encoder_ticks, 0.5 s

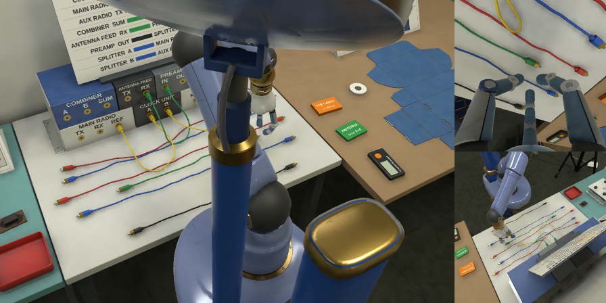R joints -12 43 -57 112 45 50 24, 422 -232 66, -1 -4 -100, -4 -100 4, 25, tips 0 -21 147, 18 11 146, -18 10 147. Torso joints 505. Base. Camera -390 350 1024, 59 -34 -73, -49 -87 2
1910,2540,1398,3320,2562,2618,2318,25,0,-21,147,18,11,146,-18,10,147,505,0,0,2048

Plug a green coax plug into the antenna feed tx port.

1924,2584,1456,3307,2604,2574,2305,25,0,-20,146,18,11,146,-18,10,146,505,0,0,2048
